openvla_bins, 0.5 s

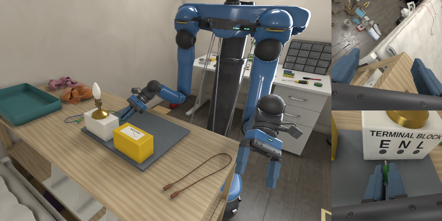R -215 36 990, -69 71 -14, -71 -61 35, 12. L 247 182 534, -36 88 -31, -89 -42 -18, 94. Base. Camera 590, 2 -87 -49

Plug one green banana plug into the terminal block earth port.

125 134 127 128 128 128 0 128 128 128 128 128 128 255 128 128 128
